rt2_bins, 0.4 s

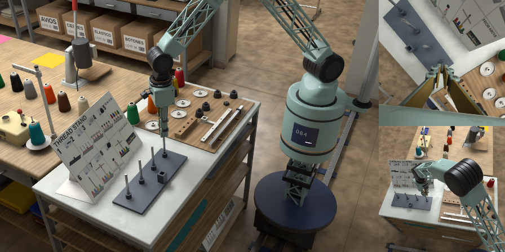R 652 -501 157, 0 0 -100, -69 -73 0, 8. Camera 1784 256 1155, -71 -40 -58, -48 88 0

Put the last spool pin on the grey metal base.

0 128 128 121 128 128 128 255
